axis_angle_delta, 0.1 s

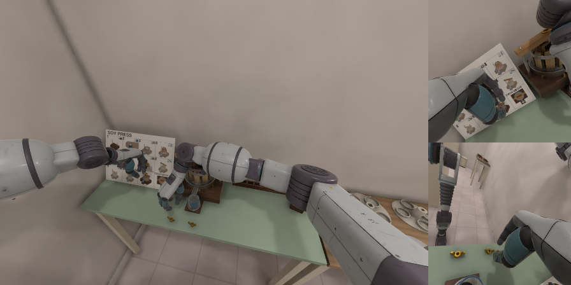R 502 230 103, -8 4 -100, -78 62 9, 6, tips 22 39 153, 24 78 155, 9 54 93. L 593 408 196, 1 0 -100, -99 10 -1, 14, tips 22 -41 153, 34 -75 155, 9 -76 154. Base. Head 6 38. Camera 156 9 745, 78 8 -62, 11 -99 0

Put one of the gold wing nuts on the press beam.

right position: -1.8 2.7 -3.7; rotation: 0.00 0.00 1.00 8.0; gripper: 0.6; index: 0.0 -0.1 0.0; middle: 0.0 0.0 0.0
left position: -0.1 0.0 0.0; gripper: 1.4; thumb: 0.0 0.0 0.0; index: 0.0 0.0 0.0; middle: 0.0 0.0 0.0
base: 0.0 0.0 0.0
